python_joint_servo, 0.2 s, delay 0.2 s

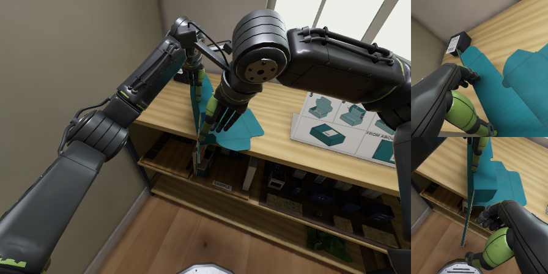R joints 104 30 -74 118 86 -94 115, 397 -18 1048, -14 42 -90, 91 -29 -28, 57, tips 15 11 124, 21 82 126, 4 83 125, -13 83 122, -28 85 109. L joints 84 1 -50 62 35 -93 42, 638 -2 1024, 3 -1 -100, -100 3 -3, 91, tips 15 6 124, 21 -100 126, 4 -100 125, -13 -100 122, -27 -98 105. Torso joints 338. Base. Camera 101 -5 1311, 72 -3 -69, -4 -100 0
right.servo_j([1.816, 0.530, -1.297, 2.054, 1.492, -1.647, 2.003])
right.gripper.move(0.057)
right.move_thumb(0.015, 0.011, 0.124)
right.move_index(0.021, 0.082, 0.126)
right.move_middle(0.004, 0.083, 0.125)
right.move_ring(-0.013, 0.083, 0.122)
right.move_little(-0.028, 0.085, 0.109)
left.servo_j([1.462, 0.016, -0.876, 1.086, 0.607, -1.623, 0.727])
left.gripper.move(0.091)
left.move_thumb(0.015, 0.006, 0.124)
left.move_index(0.021, -0.100, 0.126)
left.move_middle(0.004, -0.100, 0.125)
left.move_ring(-0.013, -0.100, 0.122)
left.move_little(-0.027, -0.098, 0.105)
torso.move(0.338)
base.move(0.000, 0.000, 0.000)

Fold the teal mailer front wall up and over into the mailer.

right.servo_j([1.852, 0.245, -1.343, 1.895, 1.481, -1.667, 2.240])
right.move_thumb(0.015, 0.010, 0.124)
right.move_index(0.021, 0.083, 0.126)
right.move_ring(-0.012, 0.083, 0.122)
right.move_little(-0.027, 0.085, 0.109)
left.servo_j([1.445, 0.014, -0.881, 1.070, 0.614, -1.619, 0.722])
left.gripper.move(0.089)
left.move_thumb(0.016, 0.004, 0.125)
left.move_middle(0.003, -0.100, 0.126)
left.move_little(-0.028, -0.100, 0.105)
